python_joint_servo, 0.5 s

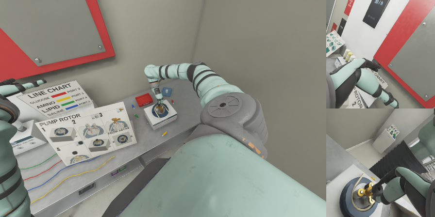R joints 54 59 -69 64 150 -123 -101, 402 -377 171, 0 0 -100, -91 40 1, 13, tips 12 22 104, 13 57 106, 6 37 53. L joints 43 14 -20 125 32 -104 147, 507 46 522, 62 -75 -22, -76 -65 8, 81, tips 13 10 103, 18 -89 104, 3 -89 105. Torso joints 448. Base. Head -45 52. Camera 47 -54 724, 44 -44 -79, -71 -71 0
right.servo_j([0.941, 1.022, -1.208, 1.120, 2.625, -2.143, -1.755])
right.gripper.move(0.013)
right.move_thumb(0.012, 0.022, 0.104)
right.move_index(0.013, 0.057, 0.106)
right.move_middle(0.006, 0.037, 0.053)
left.servo_j([0.750, 0.241, -0.357, 2.190, 0.561, -1.810, 2.567])
left.gripper.move(0.081)
left.move_thumb(0.013, 0.010, 0.103)
left.move_index(0.018, -0.089, 0.104)
left.move_middle(0.003, -0.089, 0.105)
torso.move(0.448)
base.move(0.000, 0.000, 0.000)
head.move(-0.784, 0.903)

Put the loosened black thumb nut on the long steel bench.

right.servo_j([0.828, 1.170, -1.113, 1.229, 2.647, -1.760, -1.475])
right.gripper.move(0.000)
right.move_thumb(0.014, 0.036, 0.101)
right.move_index(0.015, 0.041, 0.101)
left.servo_j([0.750, 0.241, -0.357, 2.192, 0.561, -1.812, 2.568])
head.move(-0.782, 0.901)
